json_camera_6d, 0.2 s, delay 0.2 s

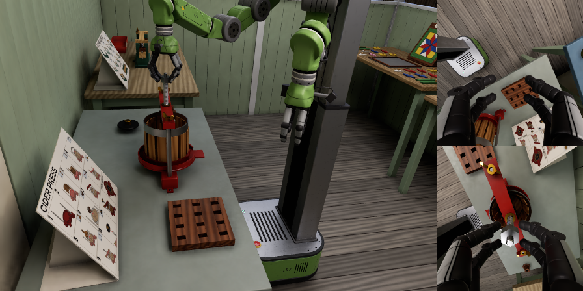R -192 -245 1212, -5 87 48, -99 -11 8, 29, tips 18 -22 146, 18 22 146, -18 25 146, -18 -22 146. L 206 -33 934, -6 87 48, -36 43 -83, 49, tips 19 33 147, 18 -32 147, -18 -33 147, -18 33 147. Base. Camera 765, 6 -87 -48
{"right": {"position": [-0.192, -0.245, 1.212], "rotation": [-0.125, 0.473, -0.872, -0.991, -0.107, 0.084], "gripper": 0.029, "thumb": [0.018, -0.022, 0.146], "index": [0.018, 0.022, 0.146], "middle": [-0.018, 0.025, 0.146], "ring": [-0.018, -0.022, 0.146]}, "left": {"position": [0.206, -0.033, 0.934], "rotation": [0.931, 0.222, -0.289, -0.359, 0.431, -0.828], "gripper": 0.049, "thumb": [0.019, 0.033, 0.147], "index": [0.018, -0.032, 0.147], "middle": [-0.018, -0.033, 0.147], "ring": [-0.018, 0.033, 0.147]}, "base": [0.000, 0.000, 0.000]}

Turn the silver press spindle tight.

{"right": {"position": [-0.192, -0.244, 1.213], "rotation": [0.283, 0.471, -0.836, -0.958, 0.092, -0.272], "gripper": 0.044, "thumb": [0.018, -0.031, 0.146], "index": [0.018, 0.030, 0.147], "middle": [-0.018, 0.030, 0.147], "ring": [-0.018, -0.031, 0.147]}, "left": {"position": [0.206, -0.033, 0.935], "rotation": [0.931, 0.221, -0.289, -0.359, 0.430, -0.829], "gripper": 0.050, "thumb": [0.019, 0.033, 0.147], "index": [0.018, -0.033, 0.146], "middle": [-0.018, -0.033, 0.147], "ring": [-0.018, 0.033, 0.147]}, "base": [0.000, 0.000, 0.000]}
